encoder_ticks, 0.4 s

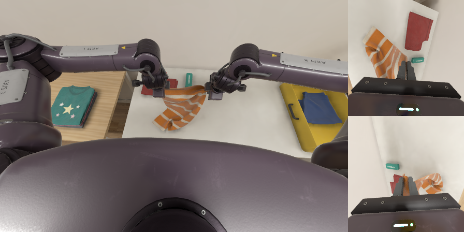R joints 91 49 -100 122 -72 -31 70, 485 -160 354, 47 0 -88, -88 0 -47, 13. L joints 86 33 -94 115 -81 -34 80, 485 83 353, 47 0 -88, 88 0 47, 3. Torso joints 936. Base. Head 3 66. Camera 116 2 844, 40 2 -91, 5 -100 0
3080,2603,910,3431,1229,1693,2839,13,3028,2420,975,3356,1126,1667,2964,3,936,0,0,2048,2082,2798

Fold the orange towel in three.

3079,2604,908,3430,1234,1691,2837,7,3027,2418,970,3355,1131,1662,2963,0,939,0,0,2048,2082,2798
